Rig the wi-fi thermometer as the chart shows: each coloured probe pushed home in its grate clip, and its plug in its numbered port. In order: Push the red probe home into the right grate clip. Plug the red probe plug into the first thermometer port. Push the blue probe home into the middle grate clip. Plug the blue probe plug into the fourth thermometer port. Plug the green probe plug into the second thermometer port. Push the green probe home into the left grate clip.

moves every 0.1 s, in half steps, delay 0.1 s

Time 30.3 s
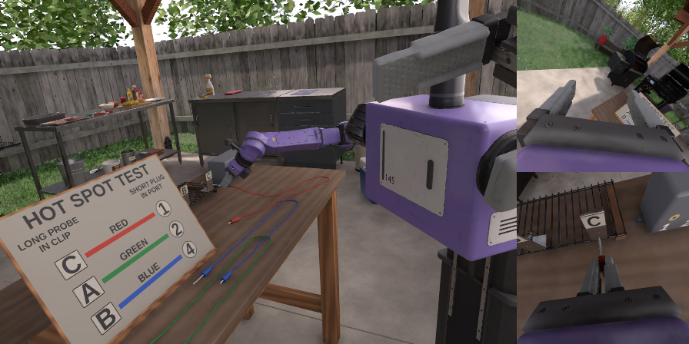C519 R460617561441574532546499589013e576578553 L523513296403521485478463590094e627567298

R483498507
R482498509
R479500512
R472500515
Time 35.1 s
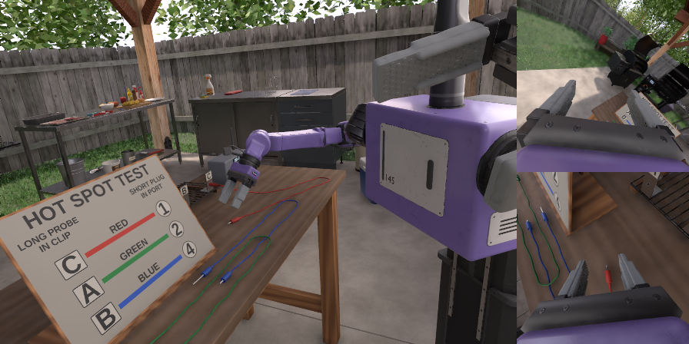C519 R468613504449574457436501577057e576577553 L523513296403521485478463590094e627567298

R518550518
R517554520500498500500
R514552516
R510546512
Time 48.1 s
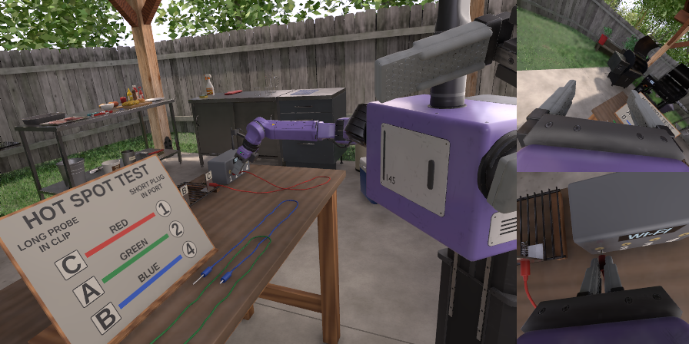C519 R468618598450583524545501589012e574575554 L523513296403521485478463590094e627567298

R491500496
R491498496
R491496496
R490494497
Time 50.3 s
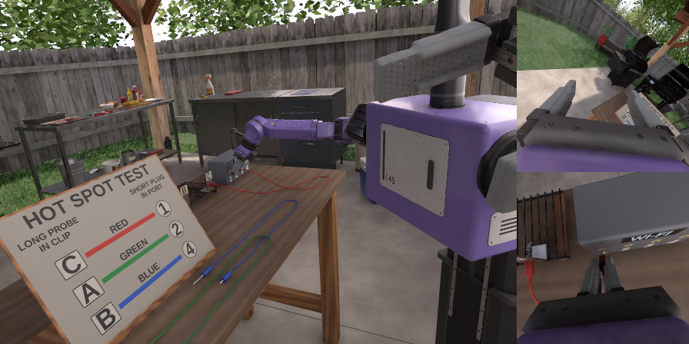C519 R468617597450583524544500590012e573574554 L523513296403521485478463590094e628567298

R498500508
R498502508
R498502508
R498504508
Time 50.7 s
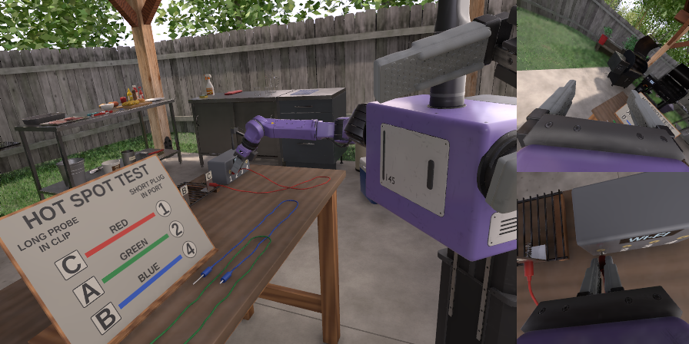C519 R468616598450583524544500590012e573574554 L523513295403521485478463590094e628567298

hold
R496504507
R495506506
R496506504
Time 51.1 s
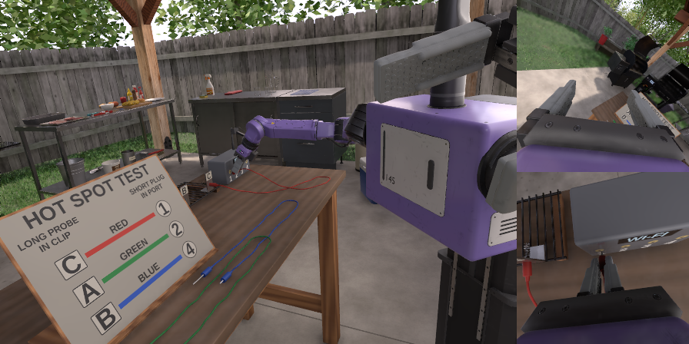C519 R468617599450583524544500590012e573575554 L523513295403521485478463590094e627567298

R496504504
R496502504499500502500
R494500504
R495500502498500504500
R495500502498500504500
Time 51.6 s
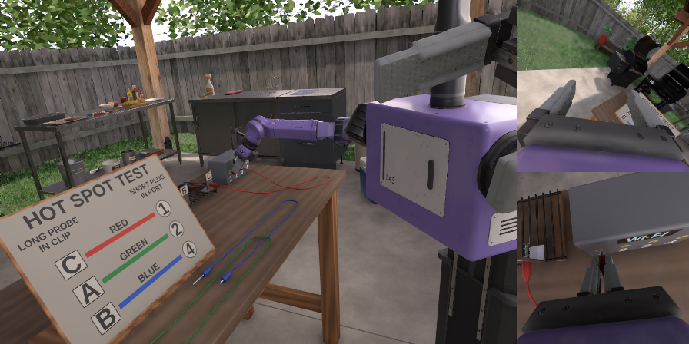C519 R468617599450583524544501590012e573575554 L523513296403521485478463590094e627567298

R495502502
R493506501
R491508500
R492508498
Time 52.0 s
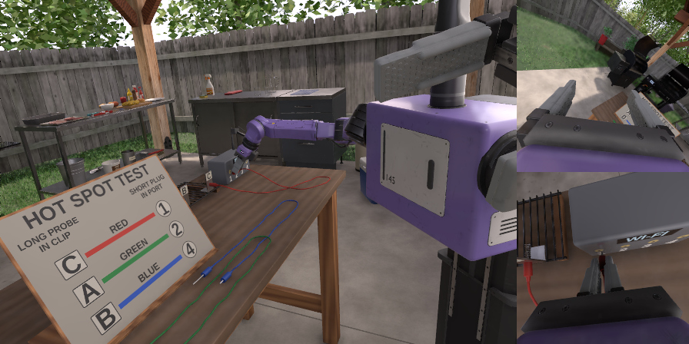C519 R468617599449583523544502590012e573575554 L523513296403521485478463590094e627567298

hold
R492508498
hold
hold
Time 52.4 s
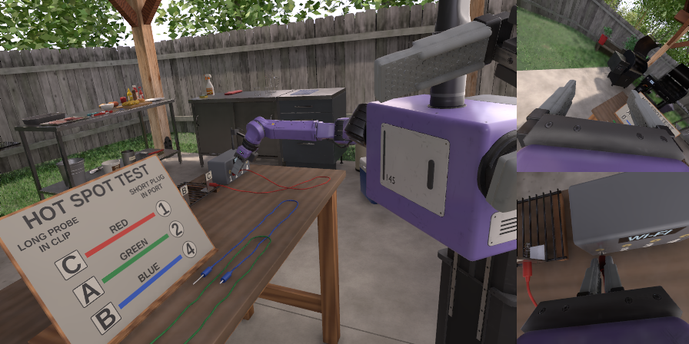C519 R468618598449583523544502590012e573575554 L523513296403521485478463590094e627567298

R491502500
R492502498
R490500497
hold
R490498497
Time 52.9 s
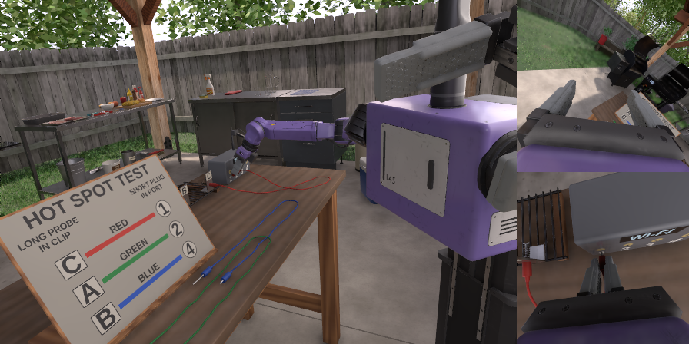C519 R468618598449583523545502589012e573575554 L523513296403521485478463590094e627567298

R490498497
R491496496
R491494496
R490492497
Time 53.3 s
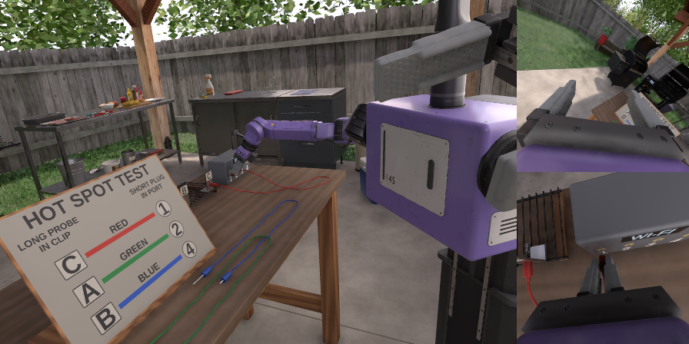C519 R468618598450583523545502589012e573575554 L523513296403521485478463590094e627567298

R491492500
R493494501
R495500502
hold
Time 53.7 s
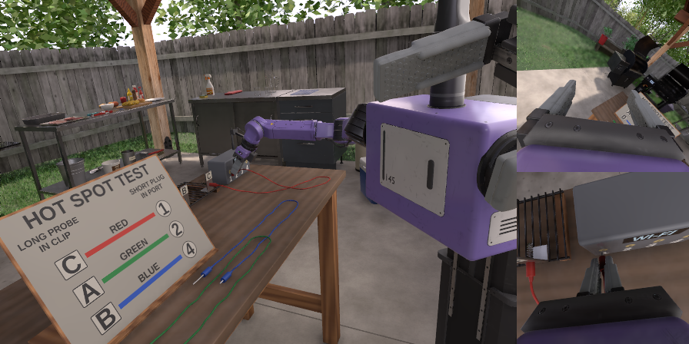C519 R467617597450583523544502590013e573575554 L523513296403521485478463590094e627567298

hold
R492500503
hold
hold
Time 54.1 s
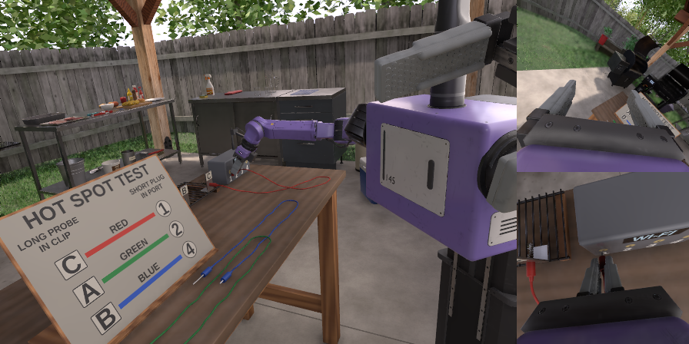C519 R467617597449583523544502590013e573575554 L523513296403521485478463590094e628567298

R489502504
R491502504501500503500
R492500503
R493500505
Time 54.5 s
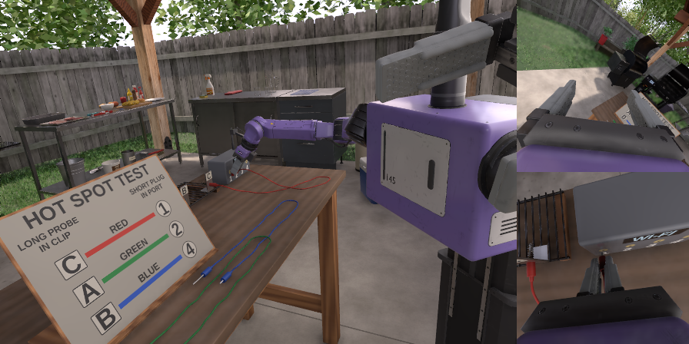C519 R467617597450583523544503590013e572575554 L523513295403521485478463590094e627567298

R495498506
hold
R495498506
R496496507
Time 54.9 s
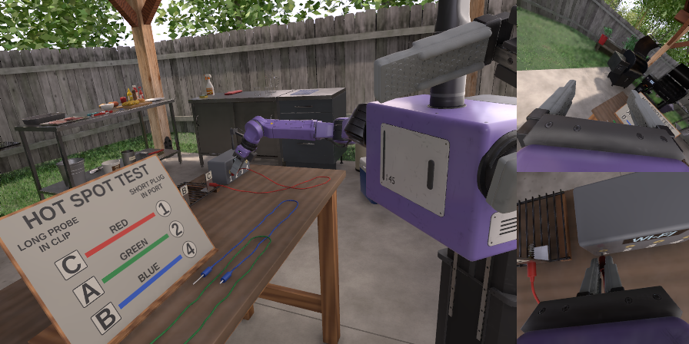C519 R467617597449583522544503590013e572575554 L523513295403521485478463590094e627567298

R497496510
R497498510
hold
R499500511
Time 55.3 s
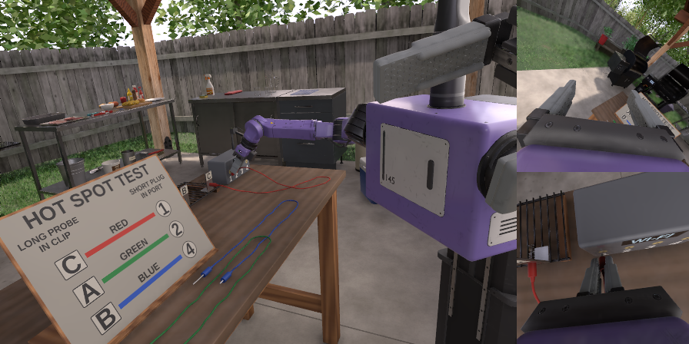C519 R467616598449583522544503590013e572575554 L523513295403521485478463590094e628567298

R501502512
R498504508
hold
R494506504
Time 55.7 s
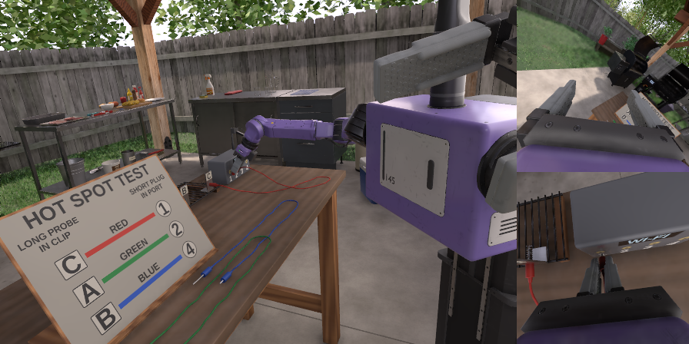C519 R467617599449583522544503590013e573575554 L523513296403521485478463590094e627567298

R495506502
R493508501
R492508498
R492506498
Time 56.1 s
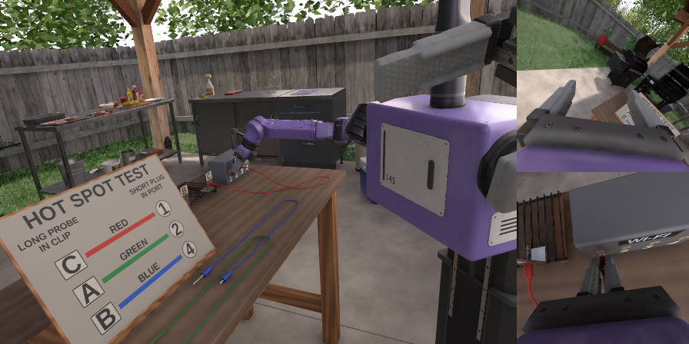C519 R467617599449583523544503590013e572575554 L523513296403521485478463590094e627567298

R492500498
R492498498498500504500
hold
R492498498
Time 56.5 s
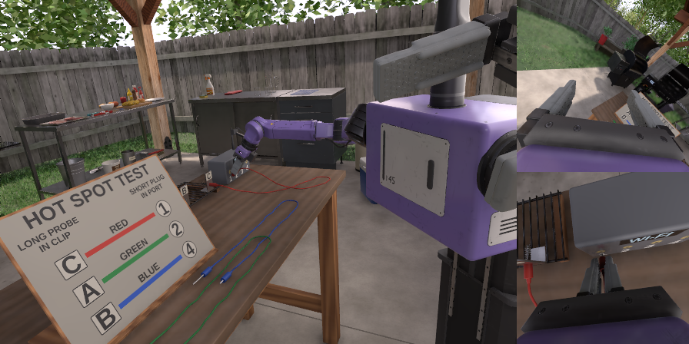C519 R467618598449583522545503589013e572575554 L523513296403521485478463590094e627567298

R493498501501498503500
R495500502502498501500
hold
R494500504
R494500504504500502500
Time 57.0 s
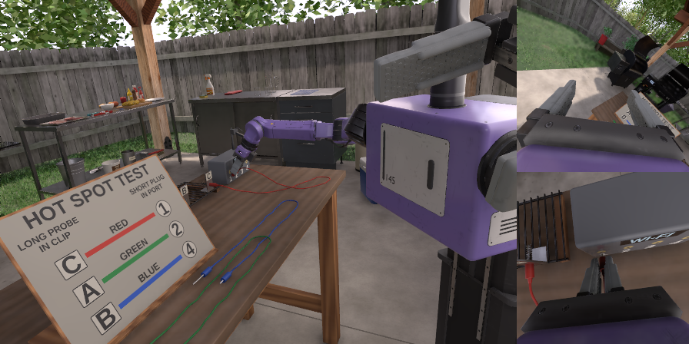C519 R467617598449583522544503590013e572575554 L523513296403521485478463590094e627567298

hold
hold
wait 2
R494500504504500500500
R493500505507500499500
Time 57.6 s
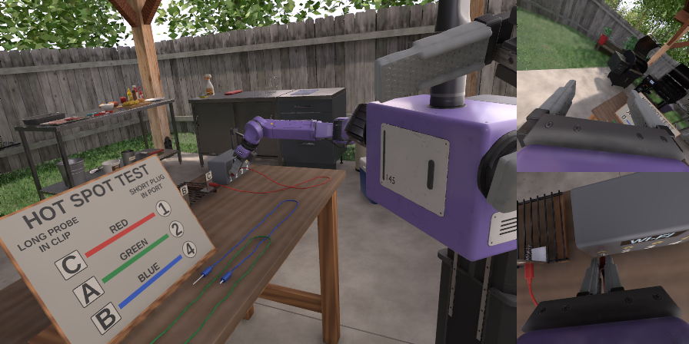C519 R467617598449583523544503590013e572575554 L523513296403521485478463590094e628567298

R494500504504500500500
R496500504498500504500
R496500504496500504500
R496502504
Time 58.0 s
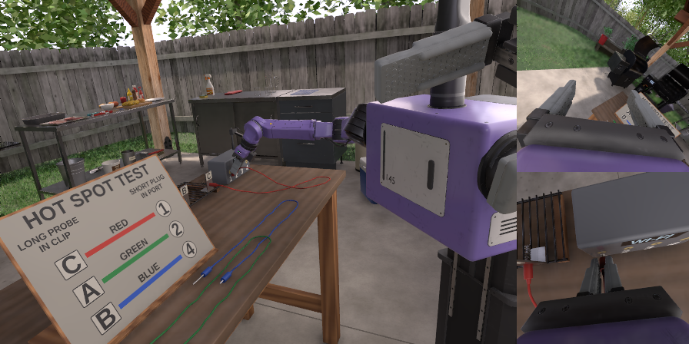C519 R467617598450583524545501590013e572574555 L523513295403521485478463590094e628567298

R496502504504500500500
R496500504507500499500
hold
R495502506501500503500
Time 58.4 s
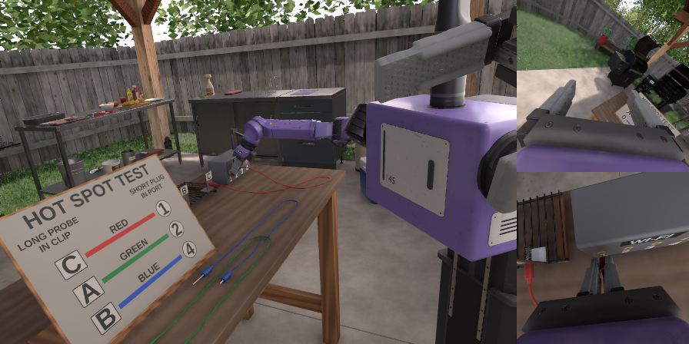C519 R467617598450583523544501590013e572574555 L523513295403521485478463590094e627567298

R495502506497500505500
hold
R496504504502500501500
R496504504504500500500
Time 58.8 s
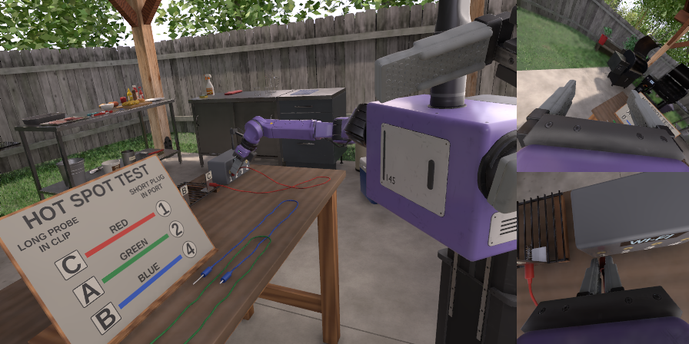C519 R467617599449583522544503590013e572574554 L523513295403521485478463590094e627567298

R496504504507500499500
R494504504
R494504504502500501500
R493504501496500504500
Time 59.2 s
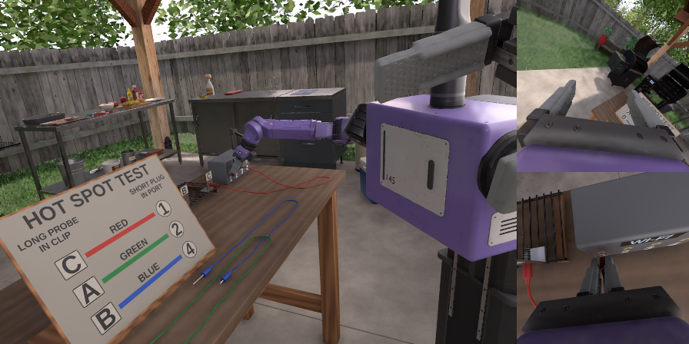C519 R467617599450583524544500590013e572574555 L523513295403521485478463590094e627567298

R493502501
R493500501498500504500
R493500501504500500500
R493498501507500499500
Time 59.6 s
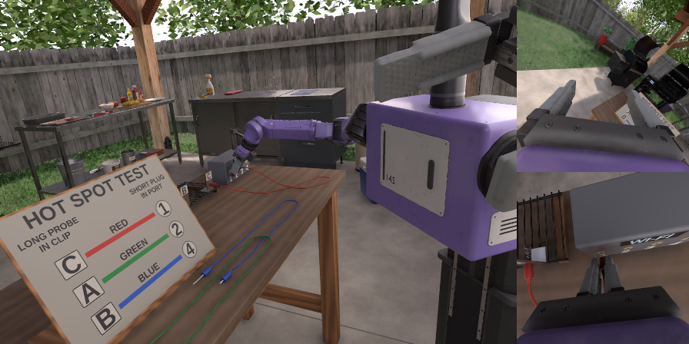C519 R467618599449583522544503590013e572575554 L523513296403521485478463590094e627567298

R493496501504500500500
R495500502501500503500
hold
R494502504
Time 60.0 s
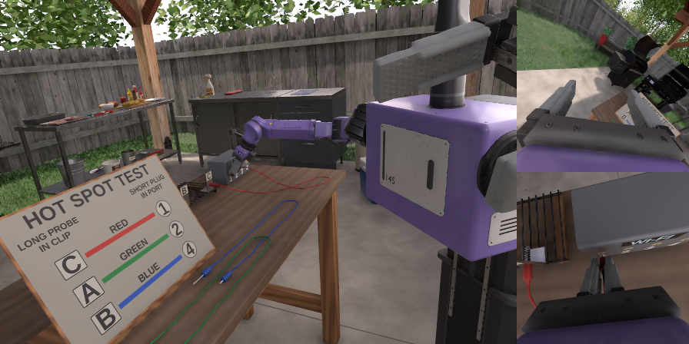C519 R466617599451583524545500589013e572574555 L523513296403521485478463590094e627567298

hold
hold
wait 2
R494500504
hold
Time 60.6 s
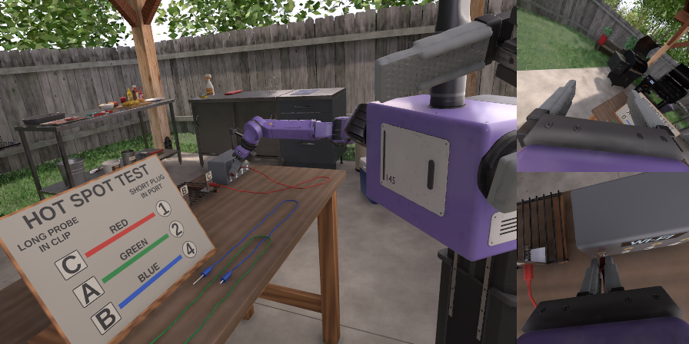C519 R466617599450583524545501589013e571574555 L523513295403521485478463590094e627567298

hold
R503502499502500505500
R512502495504500509500
R514502494509500518500
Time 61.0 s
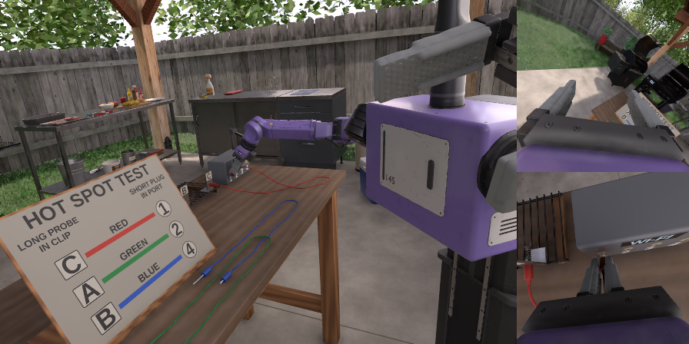C519 R466617599449583524545501590013e572574554 L523513296403521485478463590094e628567298

R514500494514500525500
R512498495519500534500
R509498496522500540500
R507498499522500545500
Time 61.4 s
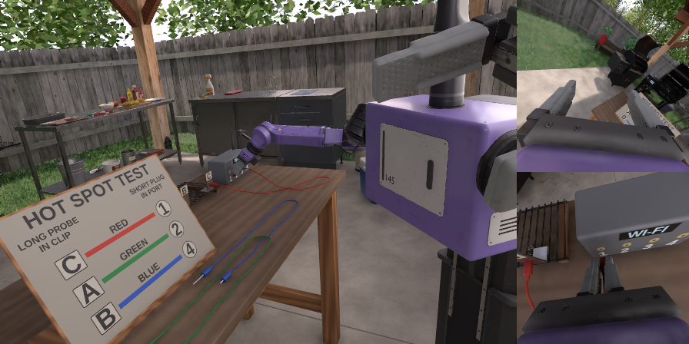C519 R469617598438572531545500589013e580580552 L523513296403521485478463590094e627567298

R504500497522500545500e552564454
R504498497522500545500e547550459
R504496496522502545500e541540462
R506496496522502542500e534538463
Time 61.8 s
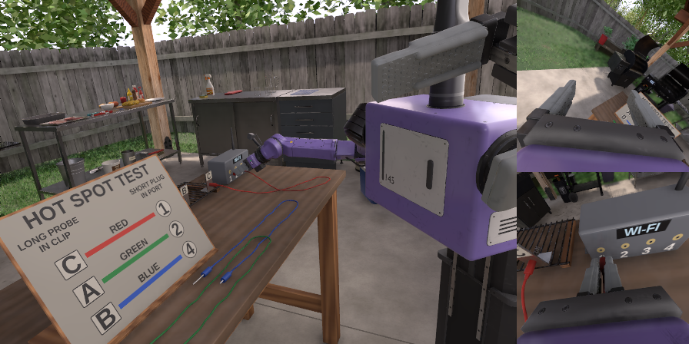C519 R469617598423550539545500589013e589591545 L523513296403521485478463590094e627567298

R507496495521500539500
R506498496516500530500e516534468
R504500497512500521500
R501500498507500513500e506508492
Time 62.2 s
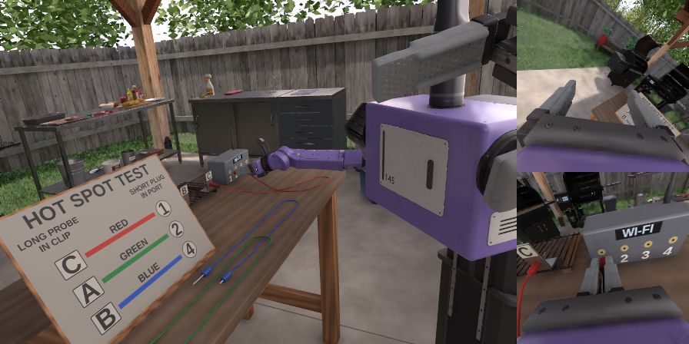C519 R471617597415528544545500589013e594597539 L523513296403521485478463590094e627567298

hold
hold
hold
hold
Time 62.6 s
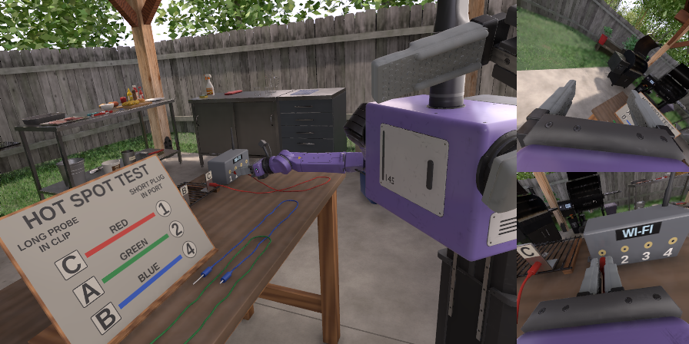C519 R471617597414524544545500589013e594598538 L523513296403521485478463590094e627567298

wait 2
R498498499501500503500
R497496501e496502498
R495498502501502503500e496502500
R494498504e494500504
R491500504e491500504
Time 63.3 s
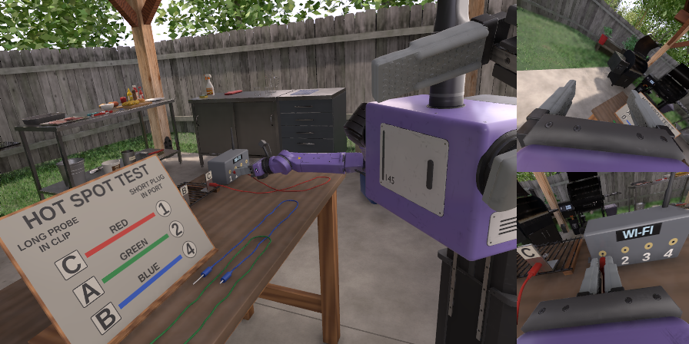C519 R470616597413523544545500589013e594599538 L523513296403521485478463590094e627567298

R490500506e491500504
R488500505e488498505
R491500504e491498504
Re495500502
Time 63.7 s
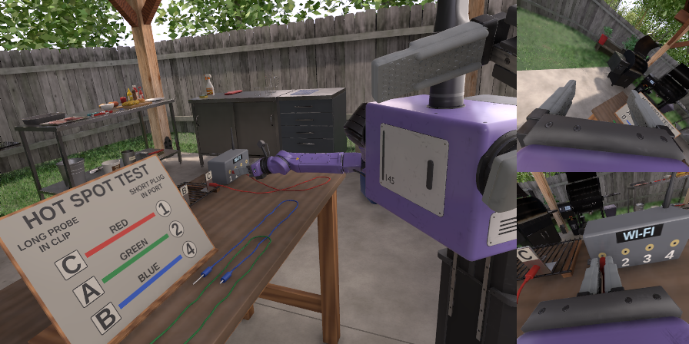C519 R469616598414522545546500589013e592599538 L523513296403521485478463590094e627567298

hold
hold
hold
R490500506
R481500511
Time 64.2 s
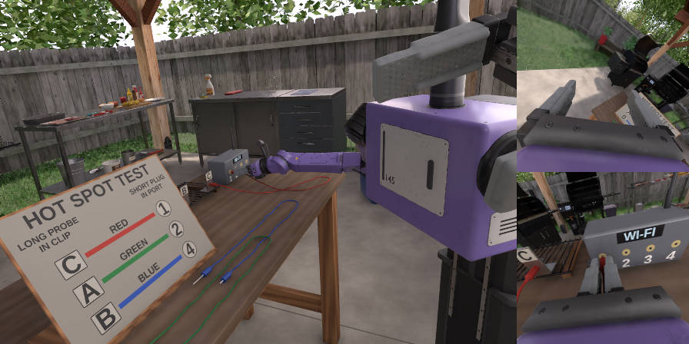C519 R468616598414523545546500589013e592598539 L523513296403521485478463590094e627567298

R475500514
R472500515
hold
R480500513
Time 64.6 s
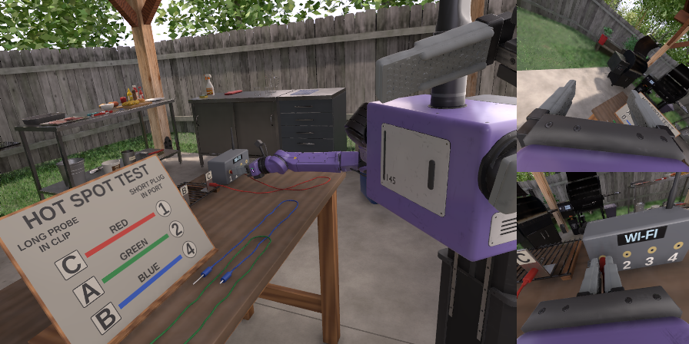C519 R466616599414523545546500589013e590598540 L523513295403521485478463590094e627567298

hold
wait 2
R493500505
R498500504502500501522
R499500502
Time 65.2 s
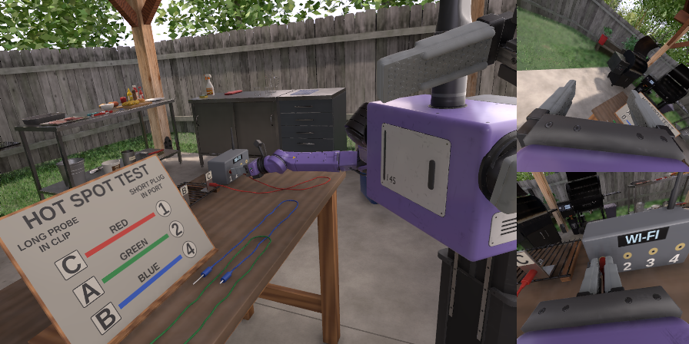C519 R466616599414523545546500589013e589597541 L523513295403521485478463590094e627567298

R500500500500500500500
hold
R505492498 L503500499
R512478495 L500500500
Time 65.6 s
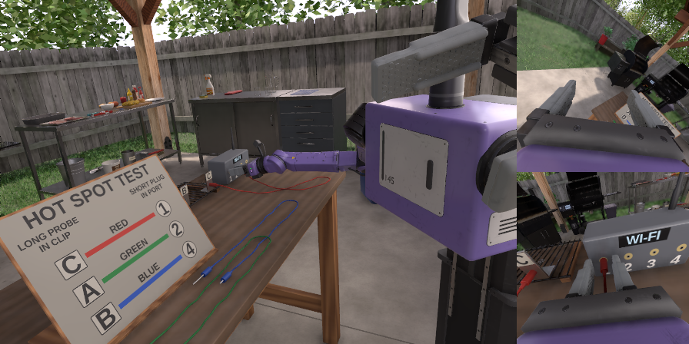C519 R465616599413523544546500589035e589597540 L523513296404521485478463590094e628567298

R518460487500498500500
R517442457502492496500
R511432423501486494522
R496440386503478490500 L504500497
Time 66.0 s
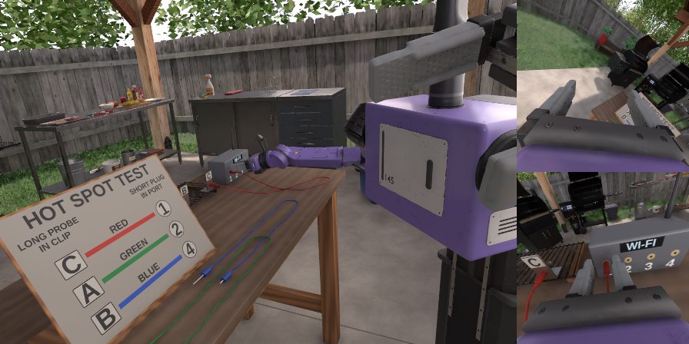C519 R468610596413524543544499590035e593595541 L522513296403521485478463590094e627567298

R483458364504474488500e526446520
R474474351504468487500e515444523
R472480345504464484500
R473482344504462482500
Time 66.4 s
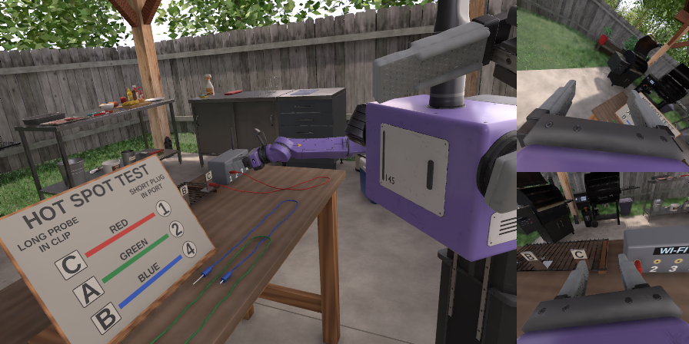C519 R466603577410528532533496594057e598587544 L523513296403521485478463590094e627567298

R478480342504460482500
R481482341505458480500
R484480340505456480500
R484482340505454480500
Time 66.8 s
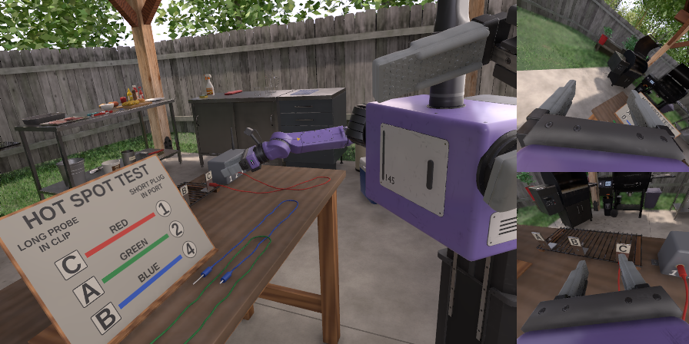C519 R462599549408538511508490599057e597576549 L523513296403521485478463590094e627567298

R486482339505452480500e447442530
R488482340506452479500e439452528
R490484341506452479500e429460525
R492488342506454479500e413460522
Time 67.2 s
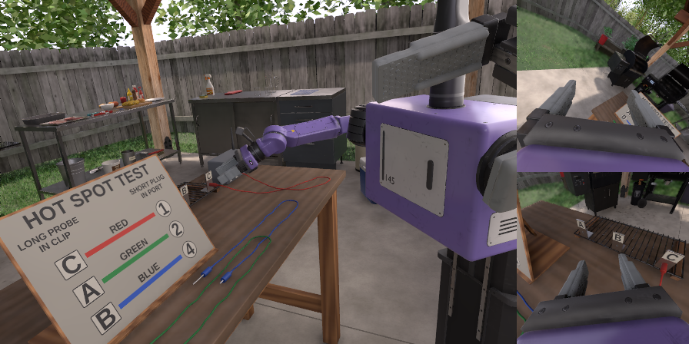C519 R460596522413548489481487597057e589566554 L523513296403521485478463590094e627567298

R492492342504454479500
R492498342504456479500
R493502343505456480500
R495510343505456480500
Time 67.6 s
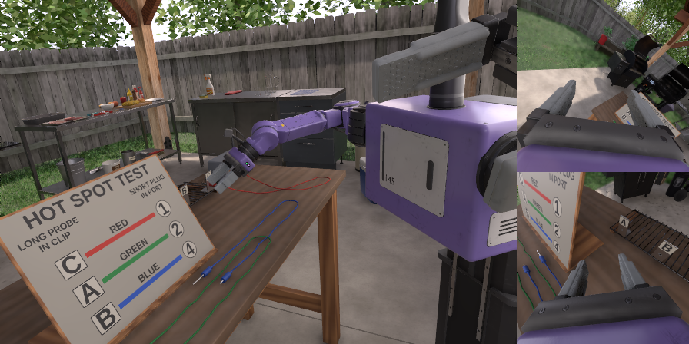C519 R459595496425558470455488589057e574561557 L523513296403521485478463590094e627567298

R494518345504458482500
R495526348504460482500
R494532350504462482500
R495538352504462482500
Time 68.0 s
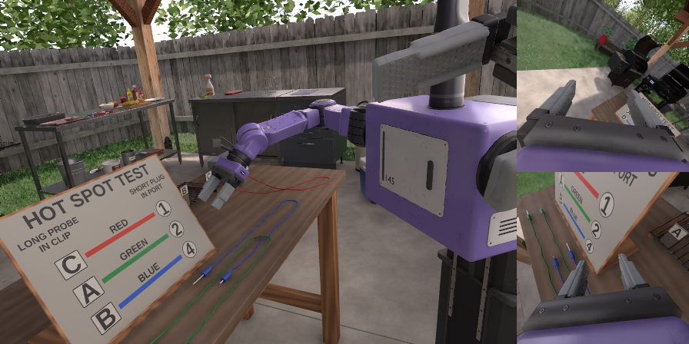C519 R458598471441567455434492575057e553558555 L523513296403521485478463590094e627567298

R496544355505462485500
R498550365505464485500
R497554380504468487500
R498552419503476490500
